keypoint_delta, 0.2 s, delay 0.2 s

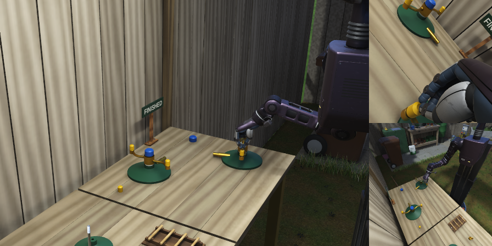R 247 738 1576, 0 100 0, -97 0 26, 0, tips 13 35 103, 20 45 104, 5 44 104, -8 34 55, -18 33 49. Base. Camera 849, 1 38 92, 100 -3 0

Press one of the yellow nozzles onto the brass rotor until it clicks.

R500509495505499508496499511t499496501i500502501m500503501r500500501l500500501 B500500500
